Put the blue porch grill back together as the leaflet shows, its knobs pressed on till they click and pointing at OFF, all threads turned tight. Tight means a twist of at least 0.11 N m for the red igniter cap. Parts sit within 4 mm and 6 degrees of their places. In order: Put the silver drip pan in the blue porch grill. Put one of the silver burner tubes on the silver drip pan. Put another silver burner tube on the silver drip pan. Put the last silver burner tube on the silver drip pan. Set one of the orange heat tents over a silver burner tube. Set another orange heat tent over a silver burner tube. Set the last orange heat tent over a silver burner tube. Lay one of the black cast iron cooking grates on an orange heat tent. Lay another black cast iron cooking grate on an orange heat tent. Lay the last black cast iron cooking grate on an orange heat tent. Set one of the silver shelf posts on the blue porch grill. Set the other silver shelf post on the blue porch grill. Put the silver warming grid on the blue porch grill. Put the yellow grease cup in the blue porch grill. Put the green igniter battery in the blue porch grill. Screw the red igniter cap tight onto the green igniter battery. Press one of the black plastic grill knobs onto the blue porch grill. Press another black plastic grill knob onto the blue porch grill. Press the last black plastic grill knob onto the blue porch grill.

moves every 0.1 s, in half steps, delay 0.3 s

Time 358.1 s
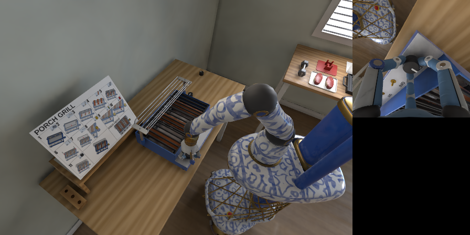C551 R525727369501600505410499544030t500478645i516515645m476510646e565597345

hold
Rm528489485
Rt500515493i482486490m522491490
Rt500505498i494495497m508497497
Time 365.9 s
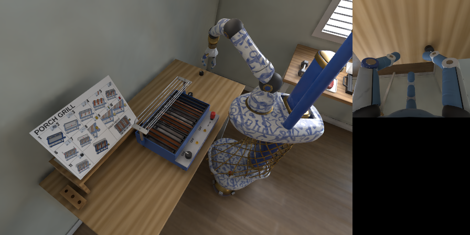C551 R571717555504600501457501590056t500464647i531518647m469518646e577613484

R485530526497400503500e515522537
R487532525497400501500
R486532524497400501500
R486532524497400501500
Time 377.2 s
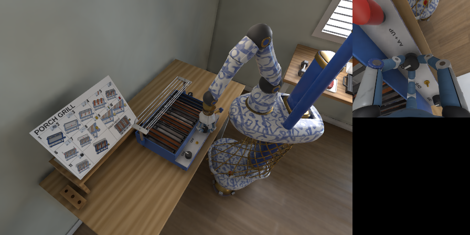C551 R551725412505600500496500400029t500477645i519512646m482512644e586593428

Rm543474457
R500500500
R500504500t500533481i461477468m536479471
Rt500512495i484491493m514491493
Rt500499500i500500501m500500501
Rt500499500i501500500m499500500
Rt500499500i501501500m499501500
Rt500499499i501501499m499501499
Rt500495500i505503499m495503500
Rt500491501i508504500m492504501
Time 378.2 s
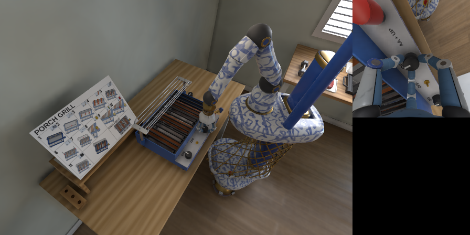C551 R551726412504600500496500400034t500474646i522513647m479513645e586593428

hold
Rt500497501i504502500m495502501
hold
hold
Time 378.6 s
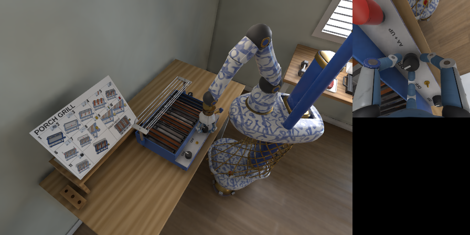C551 R551726412504600500496500400049t500466646i528517646m473516646e586593428

R500470500t500498500i502501500m498501500
R498436504
R497412523
R494406545500504500500
R489418578500508500500
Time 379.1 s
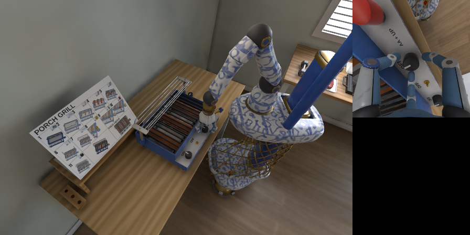C551 R551724412504600500496500400052t500466647i530517646m471517646e588591429

R488438601500508500500
R489452606502508501500
R493460595502508501500
R498468573502508501500
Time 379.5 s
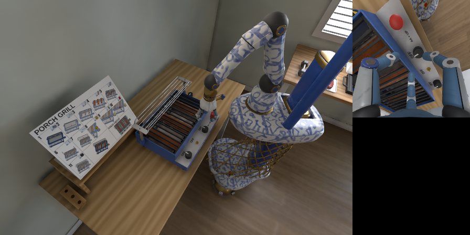C551 R550705421503600499493500400056t500464647i531518646m469518646e602583437

R500474556
R501470565502506501500
R504464580502508501500
R510464580500508500500
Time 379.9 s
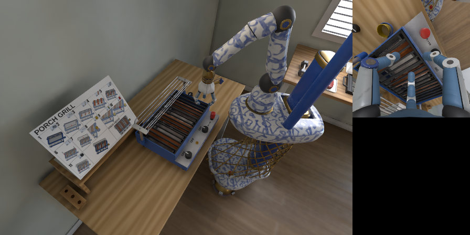C551 R548695442502600499487500401056t500464647i531518646m469518646e610581443

R512470570500506500500
R511476561502504501500
R508482560502504501500
R496498576502506501500
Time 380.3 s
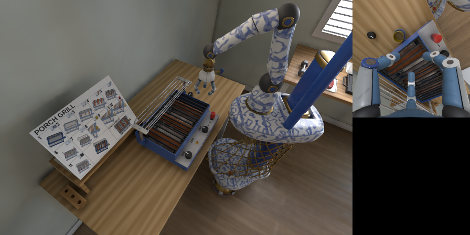C551 R549688458502600499482499402056t500464647i531518646m469518646e615580446

R483518599502508501500
R467542605500506500500
R458558602500506500500
R453566597502506501500
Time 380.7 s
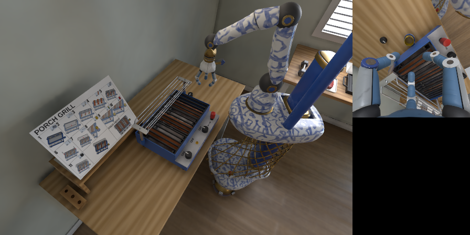C551 R550685471501600500479500402056t500464647i531518646m469518646e614580447

R452568595503504503500
R460572581503504503500
R470578561e436552540
R482584534
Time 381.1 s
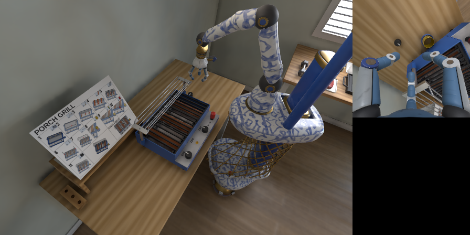C551 R540698496501600499474499403056t500464647i531518646m469518646e592590460

R491586511
R497588501
R499584497
R499574497
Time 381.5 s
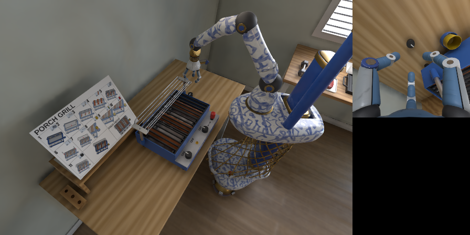C551 R535715507501600499473500404056t500464647i531518646m469518646e580600468

R501562498
R501540498
R500518500
R500504500
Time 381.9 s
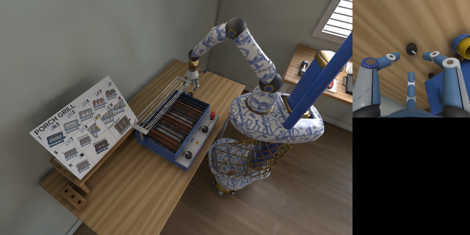C551 R535733507500600500473500404056t500464647i531518646m469518646e574609473

hold
hold
hold
hold
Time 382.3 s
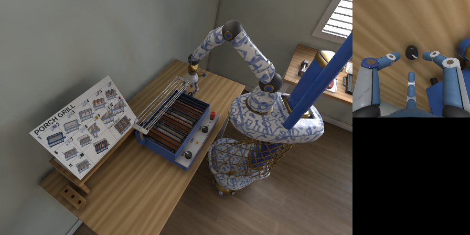C551 R535736507500600500473500404056t500464647i531518646m469518646e573610474

R503504499500516500500
R505512498500528500500
R505526498500524500500
R504538500500514500500
R502542501500506500500
R500540500
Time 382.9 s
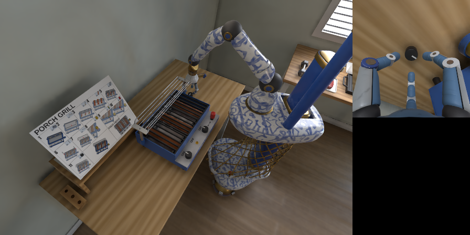C551 R535738507500600500463500407056t500464647i531518646m469518646e572611473

R500524500
R500508500
hold
Rt500503500i498499500m501499500
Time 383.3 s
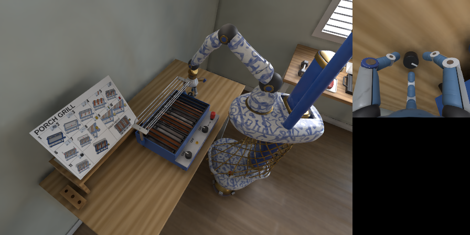C551 R536747507500600500457500410056t500464647i531518646m469518646e569617476

Rt500505500i496498500m503498500
hold
Rt500505500i496498500m503498500
Rt500505500i496498500m503498500
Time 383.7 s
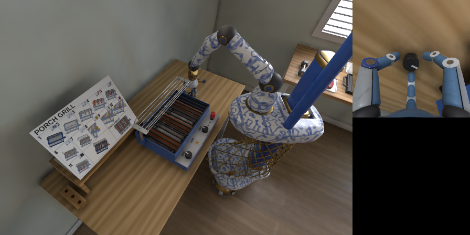C551 R535747507500600500457500410055t500465647i531518646m469518646e569617476

Rt500505500i497498500m503498500
Rt500505500i497498500m503498500
Rt500505500i497498500m503498500
Rt500505500i497498500m503498500
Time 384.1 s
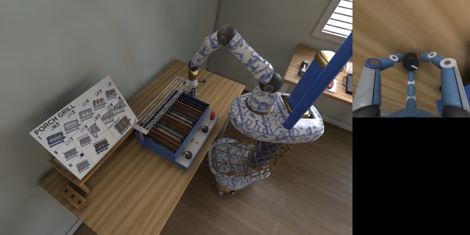C551 R535747507500600500457500410043t500472646i526515646m473515646e569617476

Rt500505500i497498500m503498500
Rt500501500i501500500m499500500
Rt500516492i480488489m520489490
Rt500531480i462478471m538478472
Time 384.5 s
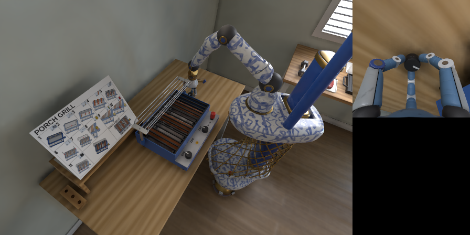C551 R535747507500600500457500410036t500477647i523514646m476514646e569617476

Rt500540469i454473454m546473455
Rt500538471i455474456m545474456
Ri455475457
Rt500536473m545473456
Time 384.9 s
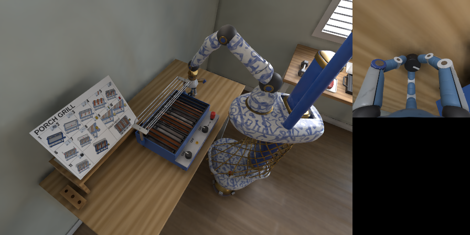C551 R535747507500600500457500410029t500481645i521512645m478513645e569617476

hold
hold
R500470500
R500434500e520458474
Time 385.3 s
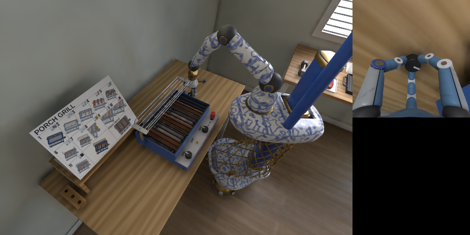C551 R535747507500600500457500410029t500482644i520512645m479513645e569617476

R501402498500502500500
R502384494
R512384472498508499500
R521390448498518499500
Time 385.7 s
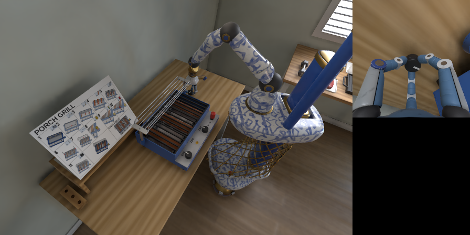C551 R536738507500600500457500410029t500482644i520512645m478513645e571612474

R528400427501524498500
R533408416501526498500
R534412412498528499500
R535414411498528499500
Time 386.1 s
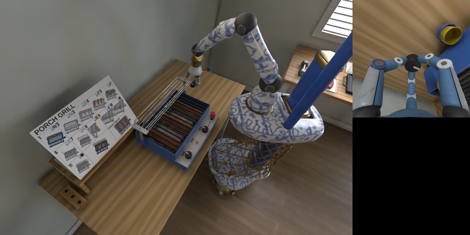C551 R539714499499600500449500414029t500482644i520512645m478513645e582597463

R535418406499530497500
R530430402499534497500
R517458401499540497500
R505488405498544499500
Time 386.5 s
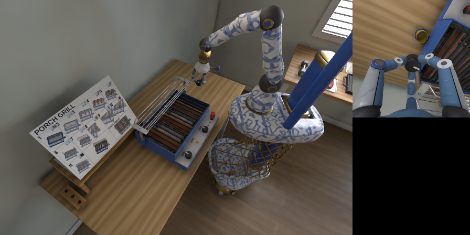C551 R547693478499600501430500428029t500482644i520512645m478513645e606582447

R497506423498538499500
R494516441498530499500
R491528433498534499500
R491536416498544499500
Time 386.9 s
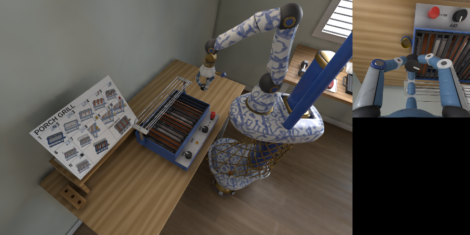C551 R549688458499600501412500452029t500482644i520512645m478513645e616580444

R496536410498546499500
R501534418499542502500t500535475i455475457m545473455
R503528434499534502500
R502522442498530499500
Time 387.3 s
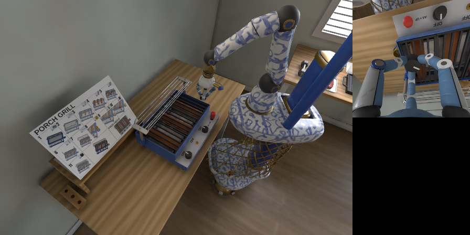C551 R548694444500600501403501476029t500482644i520512645m478513645e612580441

R498526428498536499500
R490534405499544502500
R479538389499546502500e458522439
R468536385499546502500
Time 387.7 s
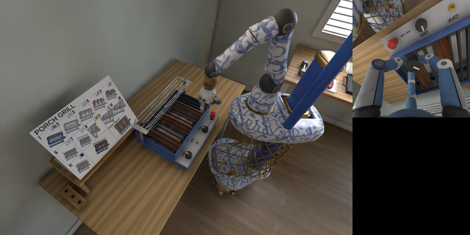C551 R548701427501600500400501506029t500482644i520513645m478513645e606582435

R461534384499544502500
R462534389497540501500
R472540421497528501500
R484542454499516502500
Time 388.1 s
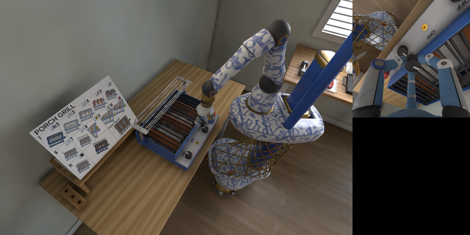C551 R542709402500600501408500539029t500482644i520513645m478513645e597589420

R491528479499508502500
R495512491497504501500
R498504499
hold
